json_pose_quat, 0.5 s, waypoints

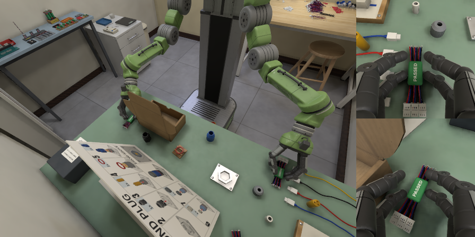R 676 -96 28, 69 42 -59, 51 -86 0, 30, tips 18 -23 147, 18 23 147, -18 24 147, -18 -23 147. L 584 553 27, 74 3 -67, 4 -100 0, 24, tips 18 19 147, 18 -20 146, -18 -21 147, -18 21 147. Base. Camera 919 396 626, -46 -39 -80, -55 83 -8
{"right": {"position": [0.676, -0.096, 0.028], "rotation": [0.122, -0.859, -0.237, -0.438], "gripper": 0.030, "thumb": [0.018, -0.023, 0.147], "index": [0.018, 0.023, 0.147], "middle": [-0.018, 0.024, 0.147], "ring": [-0.018, -0.023, 0.147]}, "left": {"position": [0.584, 0.553, 0.027], "rotation": [0.010, -0.913, -0.018, -0.407], "gripper": 0.024, "thumb": [0.018, 0.019, 0.147], "index": [0.018, -0.020, 0.146], "middle": [-0.018, -0.021, 0.147], "ring": [-0.018, 0.021, 0.147]}, "base": [0.000, 0.000, 0.000]}

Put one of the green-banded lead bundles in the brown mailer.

{"right": {"position": [0.677, -0.096, 0.026], "rotation": [0.122, -0.859, -0.237, -0.437], "gripper": 0.010, "thumb": [0.018, -0.013, 0.147], "index": [0.018, 0.012, 0.146], "middle": [-0.018, 0.021, 0.147], "ring": [-0.018, -0.019, 0.147]}, "left": {"position": [0.584, 0.553, 0.025], "rotation": [0.010, -0.914, -0.018, -0.406], "gripper": 0.008, "thumb": [0.018, 0.010, 0.147], "index": [0.018, -0.013, 0.146], "middle": [-0.018, -0.019, 0.147], "ring": [-0.018, 0.019, 0.147]}}
